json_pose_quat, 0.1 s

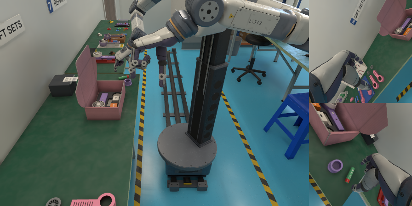R 360 -261 71, -2 -17 -99, 99 -12 0, 52, tips 15 1 124, 15 92 126, 6 43 74, -10 40 66, -22 39 59. L 557 391 392, 32 11 -94, -67 73 -14, 51, tips 15 6 125, 21 -77 126, 6 -44 74, -10 -40 66, -21 -39 60. Camera 780 826 671, -41 -69 -60, -86 51 0
{"right": {"position": [0.360, -0.261, 0.071], "rotation": [0.058, 0.747, 0.659, -0.063], "gripper": 0.052, "thumb": [0.015, 0.001, 0.124], "index": [0.015, 0.092, 0.126], "middle": [0.006, 0.043, 0.074], "ring": [-0.010, 0.040, 0.066], "little": [-0.022, 0.039, 0.059]}, "left": {"position": [0.557, 0.391, 0.392], "rotation": [0.174, -0.368, 0.914, -0.007], "gripper": 0.051, "thumb": [0.015, 0.006, 0.125], "index": [0.021, -0.077, 0.126], "middle": [0.006, -0.044, 0.074], "ring": [-0.010, -0.040, 0.066], "little": [-0.021, -0.039, 0.060]}}

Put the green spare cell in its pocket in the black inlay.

{"right": {"position": [0.360, -0.261, 0.062], "rotation": [0.058, 0.746, 0.660, -0.063], "index": [0.015, 0.093, 0.126], "little": [-0.021, 0.039, 0.059]}, "left": {"rotation": [0.174, -0.367, 0.914, -0.008], "thumb": [0.016, 0.006, 0.125], "middle": [0.006, -0.044, 0.075], "little": [-0.021, -0.039, 0.059]}}
